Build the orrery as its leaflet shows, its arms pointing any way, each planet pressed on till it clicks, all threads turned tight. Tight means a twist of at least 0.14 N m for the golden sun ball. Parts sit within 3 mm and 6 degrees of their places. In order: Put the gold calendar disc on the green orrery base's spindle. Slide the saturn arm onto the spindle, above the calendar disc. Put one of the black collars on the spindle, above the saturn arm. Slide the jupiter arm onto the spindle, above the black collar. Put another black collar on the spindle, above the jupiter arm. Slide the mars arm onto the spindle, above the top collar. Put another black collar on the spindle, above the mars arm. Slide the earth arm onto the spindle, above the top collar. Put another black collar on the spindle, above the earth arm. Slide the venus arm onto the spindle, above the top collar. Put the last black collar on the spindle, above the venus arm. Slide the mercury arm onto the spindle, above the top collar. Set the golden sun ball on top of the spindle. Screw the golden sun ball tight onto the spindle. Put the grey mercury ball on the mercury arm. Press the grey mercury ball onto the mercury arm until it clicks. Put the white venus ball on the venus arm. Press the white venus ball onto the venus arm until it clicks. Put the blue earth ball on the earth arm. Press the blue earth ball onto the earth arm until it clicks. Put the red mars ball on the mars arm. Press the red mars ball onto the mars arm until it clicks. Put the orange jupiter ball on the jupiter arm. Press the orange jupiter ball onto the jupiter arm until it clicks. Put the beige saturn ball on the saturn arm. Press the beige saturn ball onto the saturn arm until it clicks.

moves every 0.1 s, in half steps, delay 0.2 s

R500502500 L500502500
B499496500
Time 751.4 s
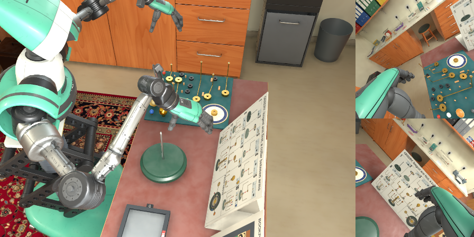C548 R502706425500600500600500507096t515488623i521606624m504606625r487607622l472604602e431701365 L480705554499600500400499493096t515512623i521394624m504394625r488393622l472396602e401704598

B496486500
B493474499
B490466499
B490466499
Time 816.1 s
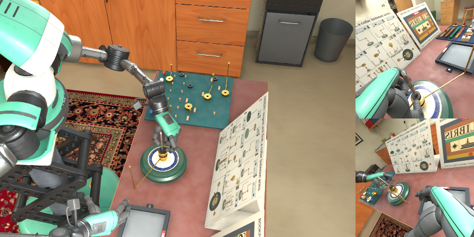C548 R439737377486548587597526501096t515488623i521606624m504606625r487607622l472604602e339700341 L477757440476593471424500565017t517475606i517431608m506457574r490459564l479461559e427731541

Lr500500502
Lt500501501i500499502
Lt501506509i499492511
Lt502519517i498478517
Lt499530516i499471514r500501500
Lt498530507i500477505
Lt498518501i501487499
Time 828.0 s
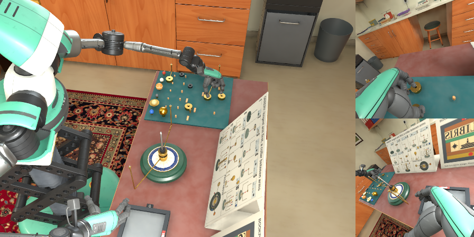C548 R439737377486548587597526501096t515488623i521606624m504606625r487607622l472604602e339699341 L531769526508597476405500467030t515484625i515422626m506456574r490460566l479461560e423723556

hold
L500502497
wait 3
L516508508500498500500
L534514515
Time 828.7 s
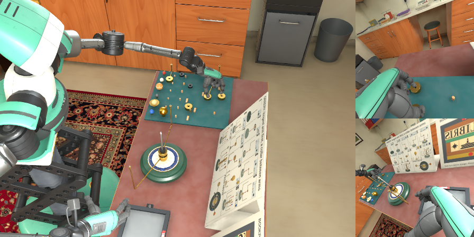C548 R439737377486548587597526501096t515488623i521606624m504606625r487607622l472604602e339699341 L531769525508597476405500467030t515484625i515422626m506456574r490460566l479461560e423723555

L540522515500498500500
L535526514t500498500i500502500
L521528509t500495499i500505499m500500499r500500499
L509526505t500498500i500502500m499500500r499500500
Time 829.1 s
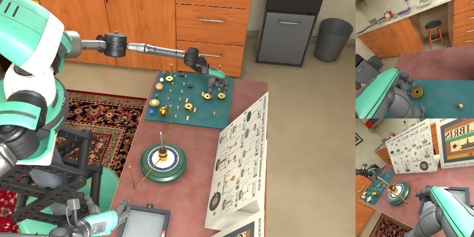C548 R439737377486548587597526501096t515488623i521606624m504606625r487607622l472604602e339699341 L537773528508597476406499466030t515484625i515422626m506456574r490460566l479461560e428722549

L502516501t500494499i500506499m500500499r500500499l500500499
Lt500501500i500499500m500500501r500500501l500501500
Li500499500l500501500
Lm500500501l500500501
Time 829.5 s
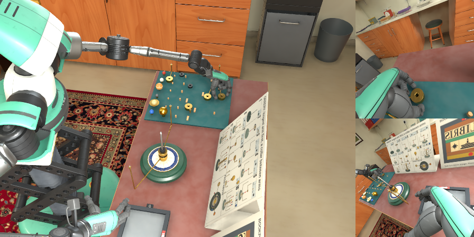C548 R439737377486548587597526501096t515488623i521606624m504606625r487607622l472604602e339699341 L539776529509597475406500466023t515480624i515427625m506457574r490460566l479461559e429722547

Lt500499500i500502500
L500504500t500496500i500504500l500499500
L500502500r500500499
Li500504500
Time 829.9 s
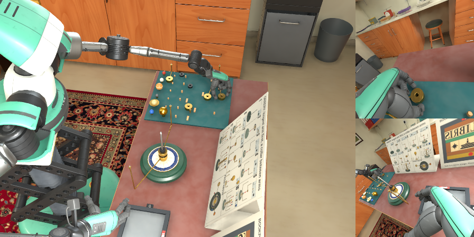C548 R439737377486548587597526501096t515488623i521606624m504606625r487607622l472604602e339699341 L539776529509597476406500466024t516480624i515427625m506457575r490460567l479461560e429722547

L502502501t500496500i500504500
Li500504500
Lt499496500i499504500
Lt499496500i499504500
Li500503499
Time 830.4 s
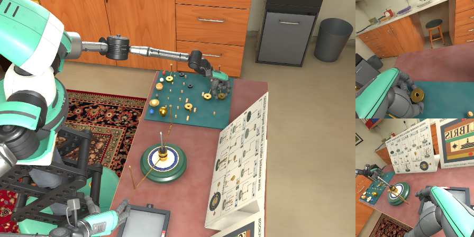C548 R439737377486548587597526501096t515488623i521606624m504606625r487607622l472604602e339699341 L540776529509597476406500466017t515476624i515432625m506457575r490460566l478461560e429722547

Lt501488497i502512497m500500497r500500498l500500498
Lt502479494i504520494r500500497l501500497
Lt502476492i503522492m500500497
L500498500t502476492i503523492m500500497r500500497l501499497
L500482500m500500497r500500497
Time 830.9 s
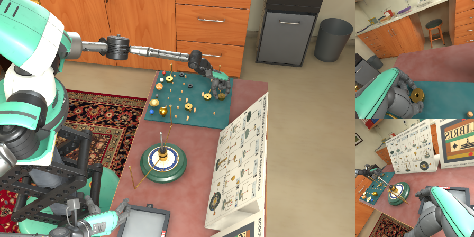C548 R439737377486548587597526501096t515488623i521606624m504606625r487607622l472604602e339699341 L539776529509597476406500466014t515474624i516433625m506457572r490460564l479461557e429722547

L498462496m500500497l500500498
L488442483500506500500m500500497r500500497l500500498
L474428466500514500500
L462426448500520500500t502477493m500500497r500499497l500499498
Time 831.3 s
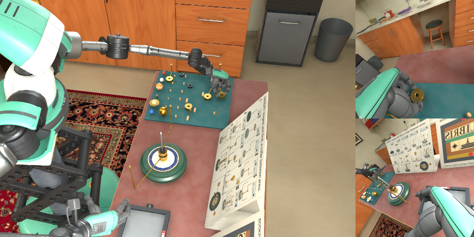C548 R439737377486548587597526501096t515488623i521606624m504606625r487607622l472604602e339699341 L539771528509597476406500466014t515474624i515433625m506456569r490460561l479460555e428721549

L457432439499524502500e489482529
L454438433499526502500i504523492m500500497l500499498e494482523
L452440429499528502500m500499498r499499498e494484516
L451440428499528502500
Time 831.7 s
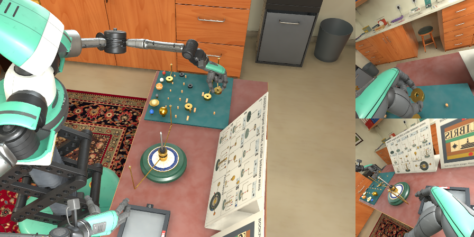C548 R439737377486548587597526501096t515488623i521606624m504606625r487607622l472604602e339700341 L531755517505597475402500481014t515474624i515434625m507456565r490459558l479459553e425718555

L449444427500528500500
L447448425500530500500m500499499r500498499
L449450424499532502500
L447454423499530502500
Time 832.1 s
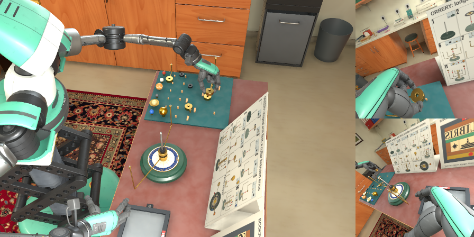C548 R439737377486548587597526501096t515488623i521606624m504606625r487607622l472604602e339700341 L521743501500597474400501501014t515474624i515434625m506455564r490458556l478459551e425716557

L445458419499530502500
L445462419502532501500
L444466417502532501500e518484481
L442472416499532502500
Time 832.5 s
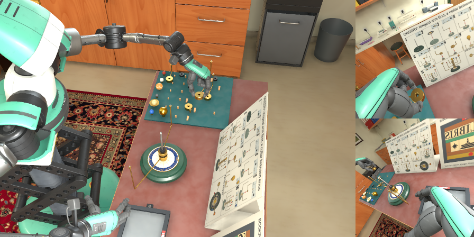C548 R439737377486548587597526501096t515488623i521606624m504606625r487607622l472604602e339700341 L509733485494597475403500523015t515474624i515434625m506455563r490457556l478459551e428714554

L442478416499532502500
L442484416500534500500
L444488414500534500500
L444496417499530502500
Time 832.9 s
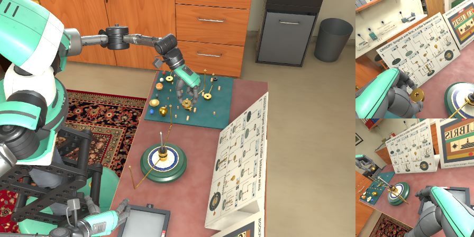C548 R439737377486548587597526501096t515488623i521606624m504606625r487607622l472604602e339699341 L497727467488597477411500546015t515474624i515434625m506455563r490457556l478459551e432713549

L444500423500524500500
L453506438500516500500
L464506455
L481506479499502502500
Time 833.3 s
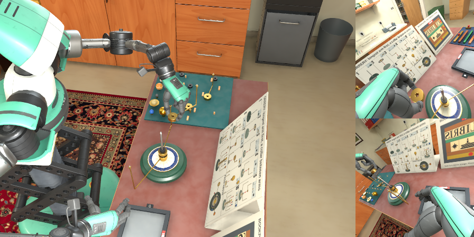C548 R439737377486548587597526501096t515488623i521606624m504606625r487607622l472604602e339699341 L485725449484597480422500563015t515474624i515434625m506455563r490457556l478459551e435714541

hold
L500502500
hold
L497502497
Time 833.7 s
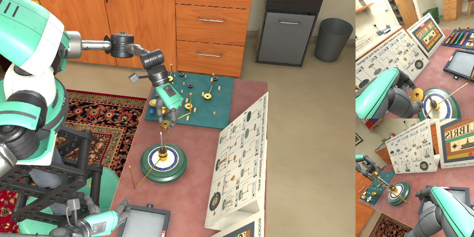C548 R439737377486548587597526501096t515488623i521606624m504606625r487607622l472604602e339699341 L482726445483596480423500564015t515474624i515434625m506455563r490457556l478459551e436714540

L488502490
L478504479
L478508479
L486510486e503496500
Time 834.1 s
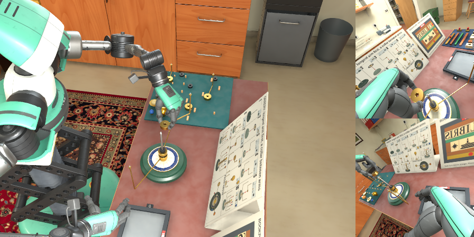C548 R439737377486548587597526501096t515488623i521606624m504606625r487607622l472604602e339699341 L480726444483596480423500564015t515474624i515434625m506455563r490457556l478459551e436715539

L494510492
L498510499
L500510500
L499510502
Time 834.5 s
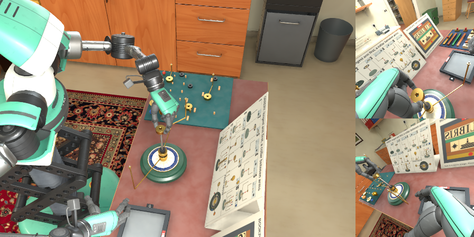C548 R439737377486548587597526501096t515488623i521606624m504606625r487607622l472604602e339700341 L477728441483596480423500564015t515474624i515434625m506455563r490457556l478459551e436715539

hold
hold
L500502500
hold
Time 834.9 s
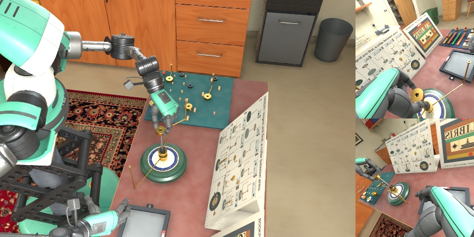C548 R439737377486548587597526501096t515488623i521606624m504606625r487607622l472604602e339700341 L477730441483596480423500564015t515474624i515434625m506455563r490457556l478459551e436716539

L500504500
L500518500498506499500
L500534500500512500500
L501548498500520500500
L501558498500528500500
L501562498500532500500
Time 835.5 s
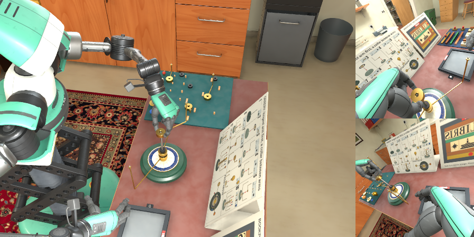C548 R439737377486548587597526501096t515488623i521606624m504606625r487607622l472604602e339700341 L477734441482596481427500569015t515474624i515433625m506455563r490457556l478459551e435718539

L501558498500532500500
L501550498500528500500
L500542500500522500500
L500534500500514500500
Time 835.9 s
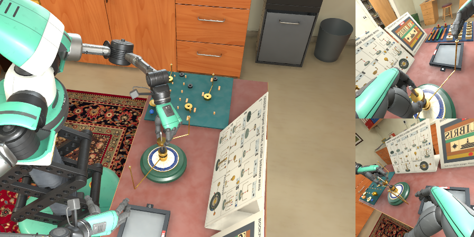C548 R439737377486548587597526501096t515488623i521606624m504606625r487607622l472604602e339700341 L478747441478596485445500584015t515474624i515434625m506455563r490457556l478459551e433723537

L500526500
L500514500
L500506500500500497500
hold
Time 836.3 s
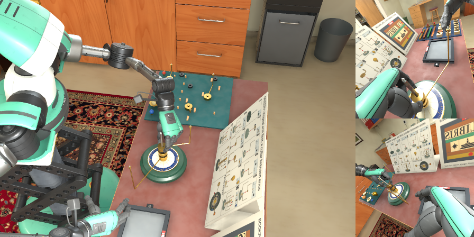C548 R439737377486548587597526501096t515488623i521606624m504606625r487607622l472604602e339700341 L478753441476596487453500588015t515474624i515434625m506455563r490457556l478459551e433725536

L499502502500500500500
hold
Lt502478494i503519494
Lt501483496i502515497
